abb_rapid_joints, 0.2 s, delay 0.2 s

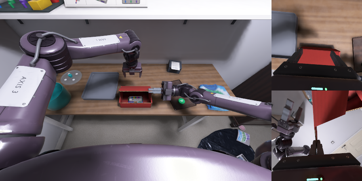R joints 67 63 -105 100 12 54 16, 450 -86 223, 0 100 1, -69 0 -73, 2. L joints 100 8 -108 68 -71 3 -29, 607 23 190, 23 0 -97, 0 -100 0, 97. Torso joints 776. Base. Head 0 54. Camera 129 -1 677, 58 0 -82, 0 -100 0
T_ROB_R: MoveAbsJ [66.9,63.4,-105.3,99.6,12.1,54.2,16.0], vmax, fine, tool0;
T_ROB_R: g_MoveTo 2.0;
T_ROB_L: MoveAbsJ [99.7,7.8,-108.2,68.4,-71.3,3.3,-28.5], vmax, fine, tool0;
T_ROB_L: g_MoveTo 97.2;
Set_torso [775.9];
Set_base [0.0,0.0,0.0];
Set_head [0.1,54.4];

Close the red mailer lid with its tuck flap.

T_ROB_R: MoveAbsJ [69.3,60.8,-116.1,97.6,21.7,53.7,-16.9], vmax, fine, tool0;
T_ROB_R: g_MoveTo 0.0;
T_ROB_L: MoveAbsJ [90.4,-6.0,-113.2,46.5,-66.8,7.7,-34.2], vmax, fine, tool0;
T_ROB_L: g_MoveTo 97.4;
Set_base [-0.1,-0.1,0.0];
Set_head [0.0,54.4];
